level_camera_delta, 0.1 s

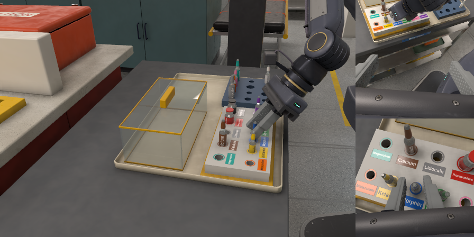R 160 409 639, -61 79 -5, -9 -1 100, 26. L 422 206 480, -50 66 56, 70 -8 71, 110. Camera 1287, -2 51 86, 100 4 0

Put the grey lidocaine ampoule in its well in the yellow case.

R499459504 L500500500500500500500
